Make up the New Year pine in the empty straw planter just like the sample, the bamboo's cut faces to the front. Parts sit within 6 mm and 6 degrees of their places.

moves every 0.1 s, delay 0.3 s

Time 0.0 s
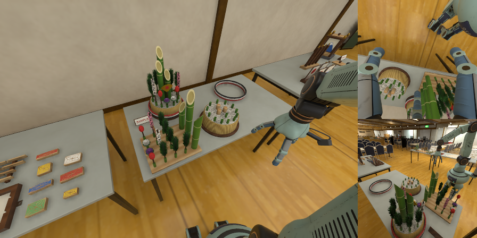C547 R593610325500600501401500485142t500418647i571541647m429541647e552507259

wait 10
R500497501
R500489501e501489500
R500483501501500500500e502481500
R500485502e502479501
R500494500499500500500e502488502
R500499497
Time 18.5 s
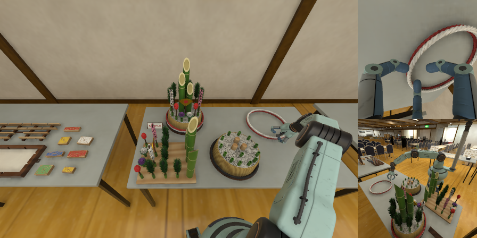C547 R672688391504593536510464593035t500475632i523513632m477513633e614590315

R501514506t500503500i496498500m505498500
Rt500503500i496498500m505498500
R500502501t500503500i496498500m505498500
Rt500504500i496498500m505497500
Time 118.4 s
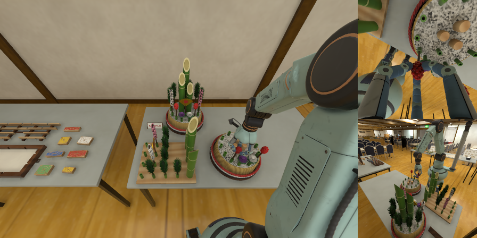C547 R574645338499599489600501499023t500481646i517509646m482509646e559517290

Rt500491500i508505500m493505500
Rt500494500i505504500
Ri502502500m498502500
R500497500
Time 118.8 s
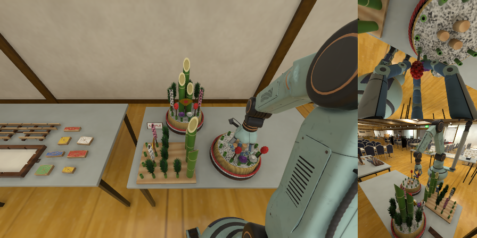C547 R574644338499599489600501499035t500474647i522512647m477512647e559517290

R500490500
R500480500
R500472500
R497468503
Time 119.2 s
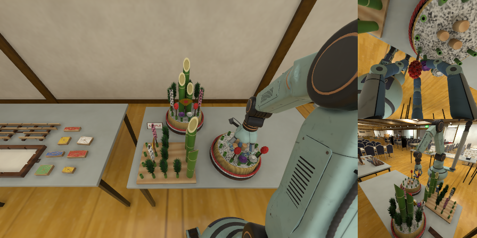C547 R574643338499599489600501499043t500470646i526515647m474515647e559517289

R490470509
R480475517501500500500
R469480526501500499500
R462484530
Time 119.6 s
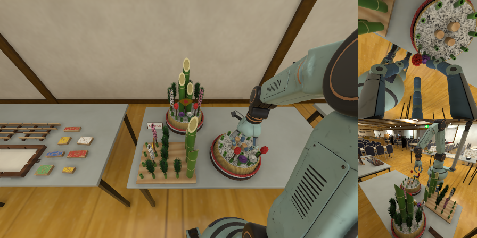C547 R572630340499599490600501499043t500470646i526515647m474515647e556513281

R458487531501500500500
R458490531502500500500
R457492530502500499500
R455494528
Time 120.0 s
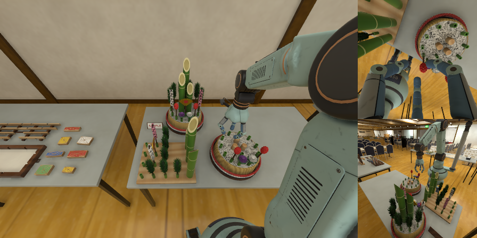C547 R556622353500600491600500499043t500470646i526515647m474515647e551514284

R453496527502500500500
R452498525502500500500
R451498523502500500500
R450499520
